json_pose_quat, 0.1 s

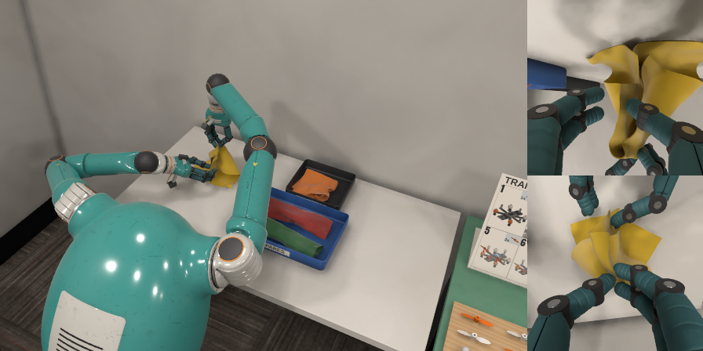R 599 91 145, 9 4 -100, 7 100 5, 0, tips 0 -9 145, 12 6 148, -12 6 148. L 531 91 74, 72 -53 -44, 60 80 1, 22, tips 0 20 146, 12 -19 147, -12 -19 146. Base. Camera -632 -590 1163, 71 29 -64, 42 -91 5
{"right": {"position": [0.599, 0.091, 0.145], "rotation": [0.042, 0.034, 0.998, 0.024], "gripper": 0.000, "thumb": [0.000, -0.009, 0.145], "index": [0.012, 0.006, 0.148], "middle": [-0.012, 0.006, 0.148]}, "left": {"position": [0.531, 0.091, 0.074], "rotation": [0.505, 0.270, 0.804, -0.163], "gripper": 0.022, "thumb": [0.000, 0.020, 0.146], "index": [0.012, -0.019, 0.147], "middle": [-0.012, -0.019, 0.146]}, "base": [0.000, 0.000, 0.000]}

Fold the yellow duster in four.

{"right": {"thumb": [0.000, 0.018, 0.130], "index": [0.012, -0.018, 0.135], "middle": [-0.012, -0.017, 0.135]}, "left": {"position": [0.535, 0.087, 0.074], "index": [0.012, -0.020, 0.146]}}
